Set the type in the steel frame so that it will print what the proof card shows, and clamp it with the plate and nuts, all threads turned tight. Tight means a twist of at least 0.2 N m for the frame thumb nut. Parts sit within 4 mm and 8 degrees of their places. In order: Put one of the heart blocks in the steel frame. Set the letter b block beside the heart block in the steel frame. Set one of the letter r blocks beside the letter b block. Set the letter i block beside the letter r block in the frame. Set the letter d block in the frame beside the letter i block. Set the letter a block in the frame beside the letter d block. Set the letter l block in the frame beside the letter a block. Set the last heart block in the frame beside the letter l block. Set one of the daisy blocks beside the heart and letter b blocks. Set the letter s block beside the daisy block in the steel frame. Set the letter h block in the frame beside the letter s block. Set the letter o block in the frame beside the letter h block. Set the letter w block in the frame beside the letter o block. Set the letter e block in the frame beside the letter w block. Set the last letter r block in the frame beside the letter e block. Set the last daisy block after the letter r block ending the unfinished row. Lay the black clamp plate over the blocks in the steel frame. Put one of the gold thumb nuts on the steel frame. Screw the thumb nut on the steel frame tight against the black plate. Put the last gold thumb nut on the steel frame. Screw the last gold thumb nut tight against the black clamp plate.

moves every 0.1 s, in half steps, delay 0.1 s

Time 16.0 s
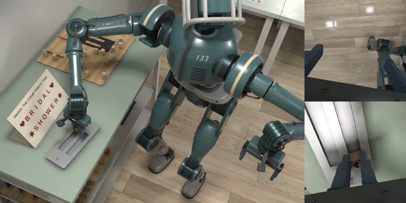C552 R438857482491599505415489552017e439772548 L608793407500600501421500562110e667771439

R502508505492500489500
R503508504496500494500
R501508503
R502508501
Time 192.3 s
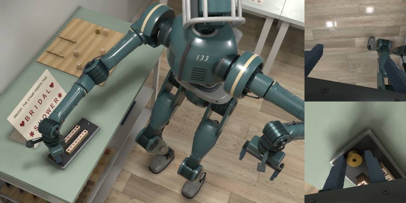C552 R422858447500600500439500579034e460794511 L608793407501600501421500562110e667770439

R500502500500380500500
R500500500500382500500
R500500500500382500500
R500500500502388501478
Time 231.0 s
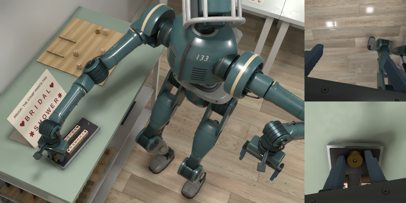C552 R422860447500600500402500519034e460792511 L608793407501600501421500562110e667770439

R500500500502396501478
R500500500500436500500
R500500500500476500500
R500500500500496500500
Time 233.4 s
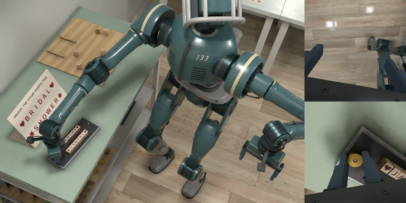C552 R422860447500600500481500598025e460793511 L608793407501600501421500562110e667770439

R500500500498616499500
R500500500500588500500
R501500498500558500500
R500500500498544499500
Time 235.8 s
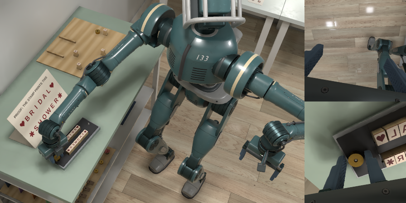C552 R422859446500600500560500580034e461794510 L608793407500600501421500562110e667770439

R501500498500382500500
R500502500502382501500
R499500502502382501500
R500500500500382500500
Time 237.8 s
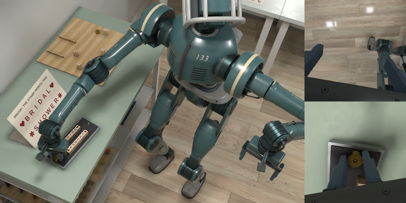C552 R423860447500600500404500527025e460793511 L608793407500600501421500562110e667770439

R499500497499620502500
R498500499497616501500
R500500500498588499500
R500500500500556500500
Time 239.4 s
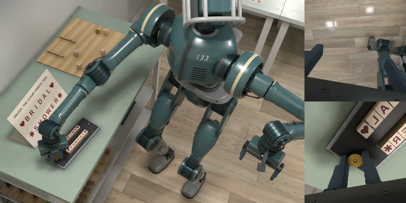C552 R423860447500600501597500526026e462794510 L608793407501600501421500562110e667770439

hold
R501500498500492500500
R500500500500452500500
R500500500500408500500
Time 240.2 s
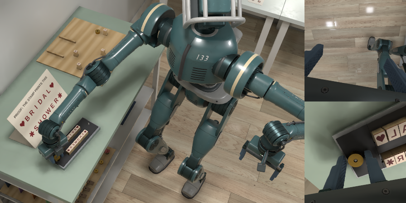C552 R422860447500600501560499580034e462793509 L608793407501600501421500562110e667770439

R502502501502382501500
R501500498502382501500
R500502500502380501500
R500500500500382500500
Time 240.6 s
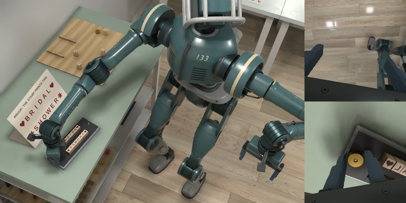C552 R423860446499600500477499597034e461793510 L608793407500600501421500562110e667770439

R500500500500382500500
R499500502502382501500
R500498500502382501500
R500498500500382500500
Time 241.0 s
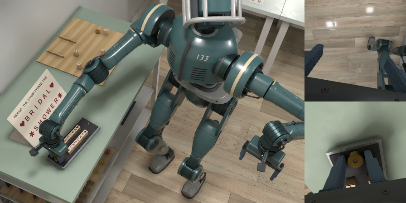C552 R422860447499600500411499545034e460792511 L608793407501600501421500562110e667770439

R500500500500380500500e501504498
R500502500502388501478
R502502501502428501500
hold
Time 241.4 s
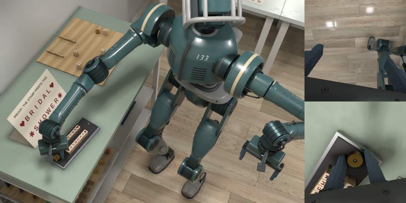C552 R423860447500600500407500462029e460792511 L608793407500600501421500562110e667770439

hold
R501498498500508500500
R501498498500548500500
R500500500498592499500
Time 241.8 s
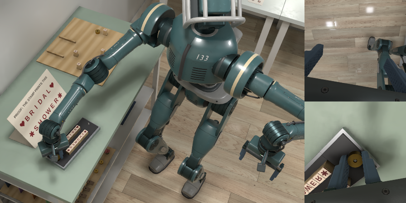C552 R423860447500600500411500454024e460792511 L608793407501600501421500562110e667770439

R499500502498614499500
R499500502498616499500
R498500499500588500500
R498500499500560500500
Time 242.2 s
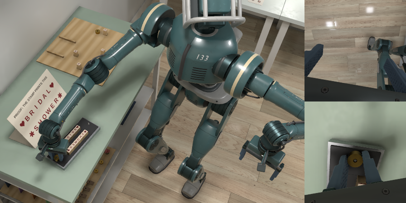C552 R423860447500600500403500525025e460792511 L608793407501600501421500562110e667770439

R500500500499544502500
R500500500499540502500
R500500500500540500500
R500500500500546500500
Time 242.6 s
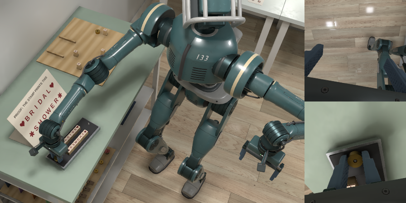C552 R422860447499600500419500559025e460793511 L608793407501600501421500562110e667770439

R500500500500574500500
R500500500498602499500
R500500500498616499500
R500500500498618499500
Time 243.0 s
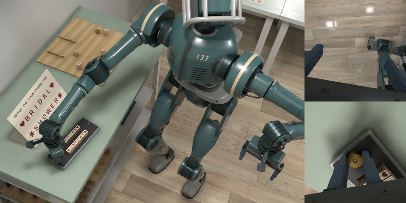C552 R422860447500600500460500591024e460793511 L608793407501600501421500562110e667770439

R500500500498620499500
R500500500498616499500
R501500498498586499500
R501500498498558499500
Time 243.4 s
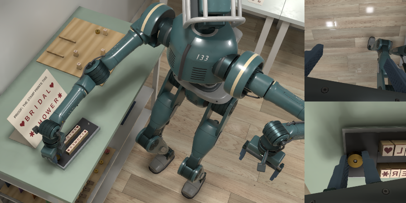C552 R422860447500600500543500590024e461793510 L608793407501600501421500562110e667770439

R499500497498544499500
R498500499500540500500
R498500499500540500500e507506499
R501500498500546500500
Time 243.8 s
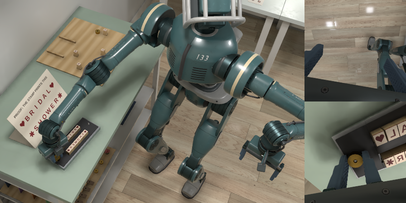C552 R422860447500600501572499569025e461793510 L608793407500600501421500562110e667770439

R499500497497572501500
R498500499497592501500
R498500499498568499500
R498500499500528500500
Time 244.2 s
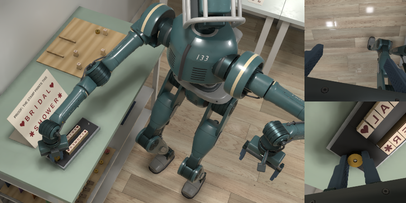C552 R423860447500600500596500526025e462795510 L608793407500600501421500562110e667770439

hold
hold
R498500499499502502510
R498500499499502502509
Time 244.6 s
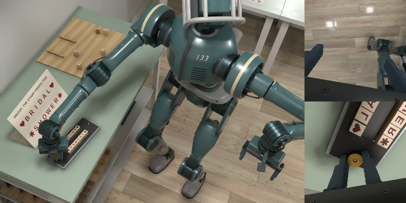C552 R423860447501600500599499515025e462794509 L608793407500600501421500562110e667770439

hold
hold
R500500500500492500500
R500500500502450501500
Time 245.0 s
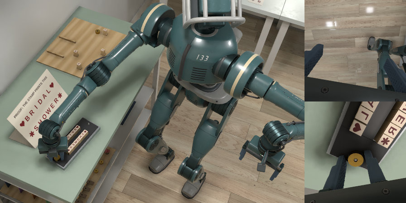C552 R422860446500600500599500514034e462794510 L608793407501600501421500562110e667770439

R500498500502408501500
R500498500503386499500
R499500502502380501500
R503500499500380500500
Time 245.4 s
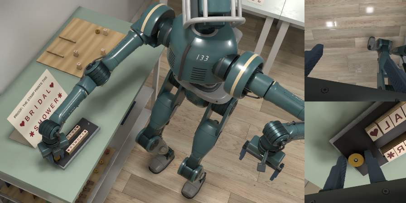C552 R422860447500600501576500564034e462793509 L608793407501600501421500562110e667770439

R502502501500380500500
R500500500502382501500
R500500500502384501500
R500500500502380501500
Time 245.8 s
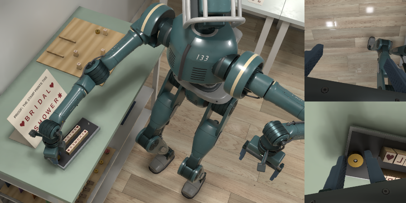C552 R422860447500600500500500600034e460793511 L608793407501600501421500562110e667770439

R498500499502380501500
R500500500500382500500
R501500498500382500500
R499500502502382501500
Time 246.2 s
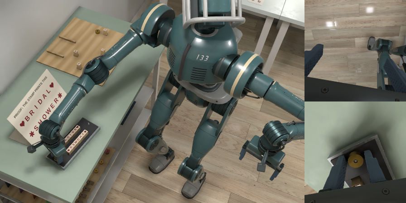C552 R423860446500600500423500563034e460792511 L608793407500600501421500562110e667770439

R501498498502382501500e503502499
R500500500500380500500
R502502501500388500478
R499500502502430501500
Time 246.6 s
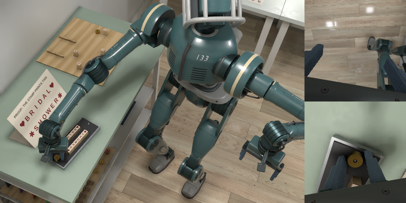C552 R423860446500600500402500481034e460792511 L608793407500600501421500562110e667770439

R500500500502474501500
hold
R500500500500508500500
R500500500498548499500
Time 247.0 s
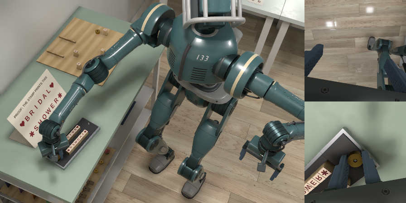C552 R422860447500600500412500452024e459792511 L608793407500600501421500562110e667770439

R501500498498592499500
R498500499498614499500
R498500499500620500500
R500500500500620500500
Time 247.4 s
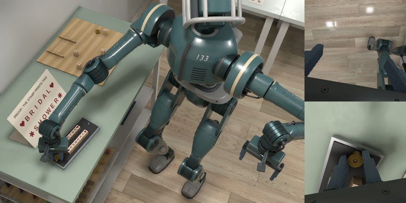C552 R423860446500600500400500505026e460792511 L608793407501600501421500562110e667770439

R500500500499620502500
R500500500499620502500
R500500500498622499500
R498500499498622499500
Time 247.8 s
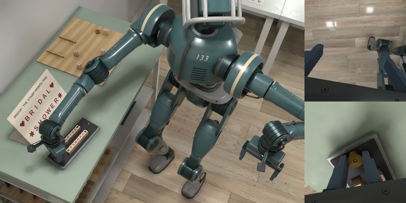C552 R422860447500600500440500580026e460793511 L608793407501600501421500562110e667770439

R500500500500620500500
R501500498500618500500e509504496
R501500498498620499500
R501500498498622499500
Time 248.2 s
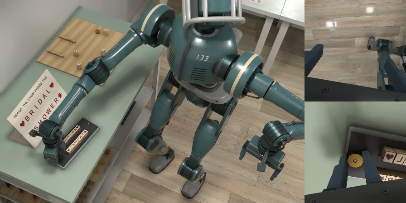C552 R422860447500600501523499597025e461793510 L608793407501600501421500562110e667770439

R499500497497620501500
R498500499497618501500
R498500499497612501508
R498500499498572499500
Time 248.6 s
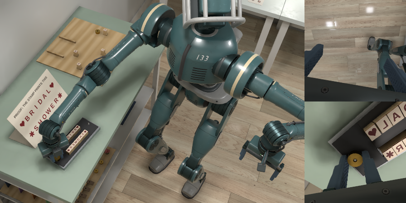C552 R423860447500600501590500545025e461794510 L608793407500600501421500562110e667770439

hold
R500500500500504500500
R500500500500492500500
R500500500500450500500
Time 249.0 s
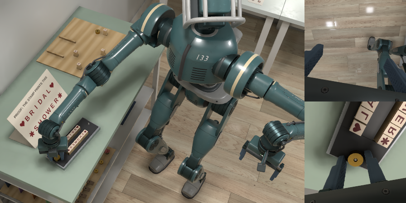C552 R422860446500600500599500514034e462794510 L608793407501600501421500562110e667770439

R500500500502406501500
R500500500501386503500
R500500500500384500500
R499502502502382501500
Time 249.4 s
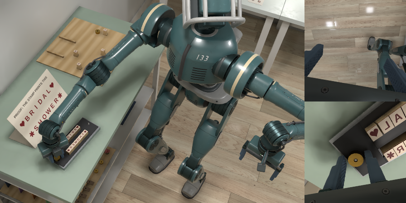C552 R423860446500600500576500565034e461793510 L608793407501600501421500562110e667770439

R500500500502380501500e503502499
R500500500502380501500
R500502500500380500500
R500500500500382500500
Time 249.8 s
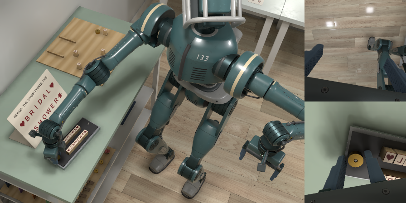C552 R423860446500600500499500600034e461793510 L608793407500600501421500562110e667770439

R500500500502382501500
R500500500502382501500
R500500500502380501500
R498500499500382500500
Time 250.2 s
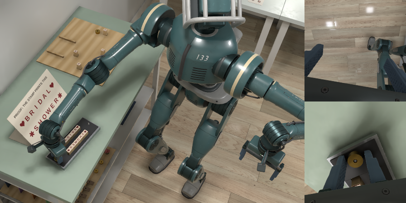C552 R423860446500600500423500563034e460793510 L608793407501600501421500562110e667770439

R500500500500382500500
R500500500502382501500
R500500500502388501478
R501500498500430500500
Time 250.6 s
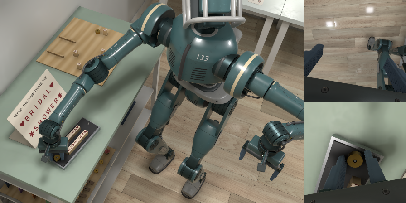C552 R422860447499600500402500481034e460792511 L608793407501600501421500562110e667770439

hold
R499500502500496500500
R500500500500508500500
R500500500500548500500
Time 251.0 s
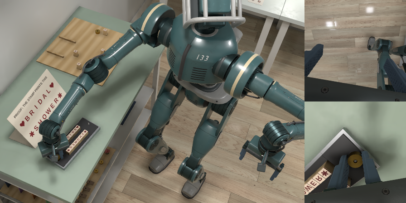C552 R423860446500600500412500452024e459791511 L608793407500600501421500562110e667770439

R498500499498592499500
R499500497498614499500
R498500499500616500500e507508499
R500500500499586502500
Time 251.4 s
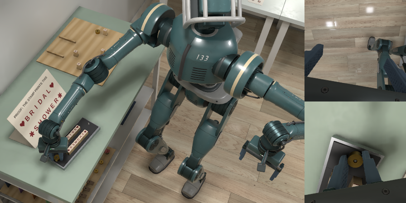C552 R422860446501600500400501506026e460791510 L608793407501600501421500562110e667770439

R500500500499558502500
R500500500500544500500
R498500499500540500500
R500500500500540500500
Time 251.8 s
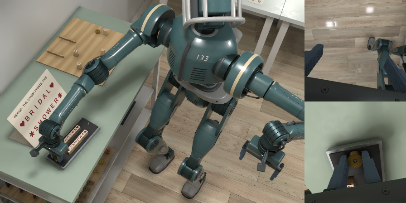C552 R422860446500600500415500553025e460793511 L608793407501600501421500562110e667770439

R500500500500542500500
R500500500500540500500
R500500500500540500500
R500500500500540500500
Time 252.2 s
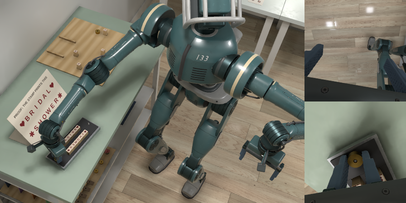C552 R422860446500600500434500575025e460793510 L608793407501600501421500562110e667770439

R500500500498540499500
R500500500498538499500
R500500500500544500500
R500500500500572500500
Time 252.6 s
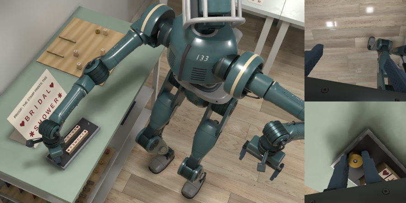C552 R422860447500600500459500591024e460793511 L608793407501600501421500562110e667770439

R500500500498602499500
R500500500498616499500
R501500498498620499500
R501500498498620499500
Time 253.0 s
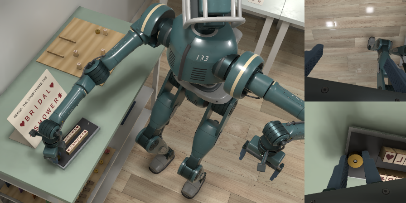C552 R422860447500600500523500597025e461793510 L608793407501600501421500562110e667770439

R501500498498620499500
R499500497498620499500
R499500497497610501500
R498500499499572502500
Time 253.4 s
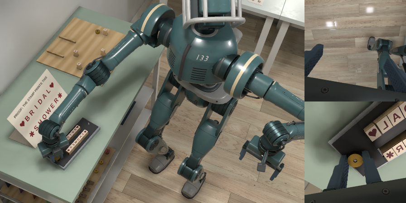C552 R423860447501600501589499545025e461793510 L608793407500600501421500562110e667770439

R497500501500528500500
hold
hold
R498500499499502502510
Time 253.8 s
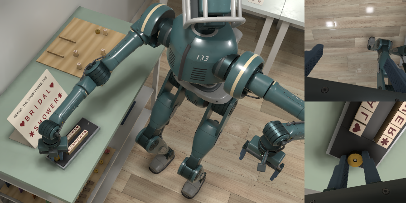C552 R423860446500600501599499515025e462793509 L608793407500600501421500562110e667770439

R498500499499502502509
R500502500500500500500
hold
R500500500500492500500
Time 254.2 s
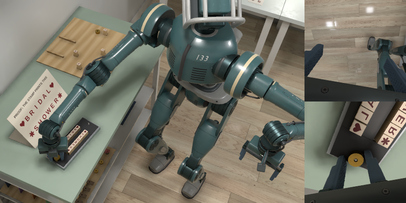C552 R422860446500600500599500514034e461794510 L608793407501600501421500562110e667770439

R500498500500452500500e503504499
R499498502500408500500
R502498501502386501500
R500500500502382501500
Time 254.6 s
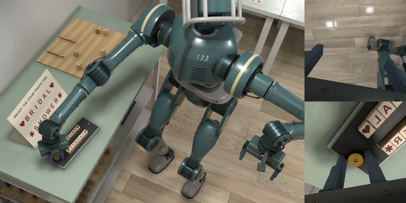C552 R423860446500600500588500547034e462794510 L608793407500600501421500562110e667770439

R501500498502382501500
R500500500502382501500
R499500502502380501500
R500500500500382500500
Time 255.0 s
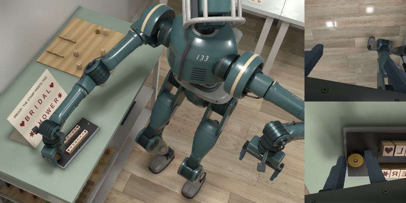C552 R422860447499600501521500598034e461793510 L608793407501600501421500562110e667770439

R500500500500382500500
R500500500502382501500
R500500500502382501500
R501500498500382500500
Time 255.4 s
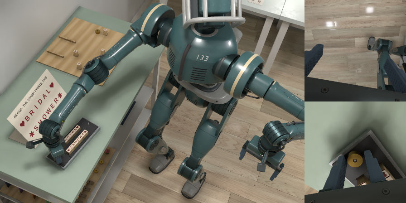C552 R422860447499600500438500579034e460793511 L608793407501600501421500562110e667770439

R500500500500382500500
R500500500502382501500
R500500500502380501500
R500500500502388501478e503502495
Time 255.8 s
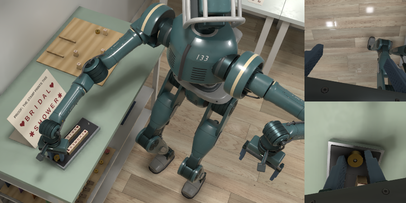C552 R422860447499600500400499503034e459792512 L608793407501600501421500562110e667770439

R500500500500430500500
R500502500500474500500
hold
R500500500500508500500
